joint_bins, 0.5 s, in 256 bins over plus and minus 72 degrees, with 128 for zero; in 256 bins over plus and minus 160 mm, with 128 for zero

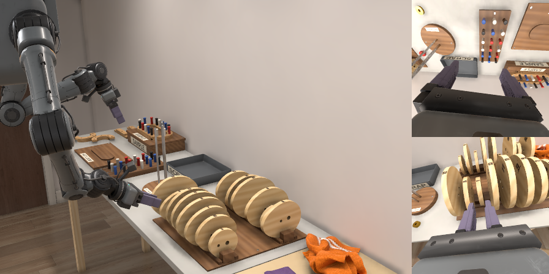R joints 0 58 -81 105 53 -17 -135, 335 -269 122, 85 15 -50, 18 -98 0, 24. L joints -24 1 2 137 33 -94 -33, 336 300 260, 34 0 -94, 0 100 0, 94. Torso joints 611. Base. Camera 7 -1783 818, 30 90 -30, 94 -33 -4

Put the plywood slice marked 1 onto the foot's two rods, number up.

135 118 132 113 117 128 135 64 128 128 128 128 128 128 128 255 128 128 128 128
